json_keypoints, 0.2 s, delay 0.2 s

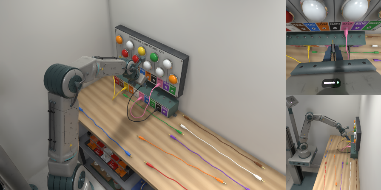R 632 155 183, 57 5 -82, 9 -100 0, 12. Base. Camera -47 -486 960, 54 50 -68, 69 -72 1
{"arm": {"points": [564.0, 148.2, 281.8, 630.5, 170.7, 183.2, 633.5, 138.6, 183.1]}, "base": [0.0, 0.0, 0.000]}

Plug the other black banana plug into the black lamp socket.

{"arm": {"points": [609.5, 149.9, 264.5, 678.3, 160.9, 166.3, 678.4, 140.6, 166.2]}, "base": [-0.1, 0.0, 0.000]}
